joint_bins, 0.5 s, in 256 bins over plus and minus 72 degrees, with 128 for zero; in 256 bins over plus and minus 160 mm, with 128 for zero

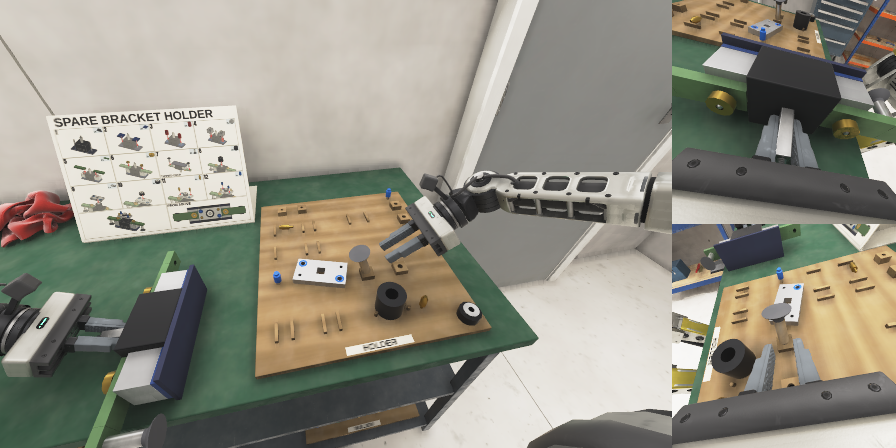R joints 81 74 -105 93 -32 54 -94, 429 -258 876, 12 81 -57, 99 -15 0, 25. L joints 67 57 -94 71 -28 73 -111, 437 226 832, -15 -87 -47, -99 17 0, 16. Torso joints 376. Base. Head -20 40. Camera 120 -29 1258, 72 -26 -65, -34 -94 0

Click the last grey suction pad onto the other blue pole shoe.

144 121 121 139 94 126 168 59 128 128 128 128 128 128 128 0 128 128 128 128 128 128
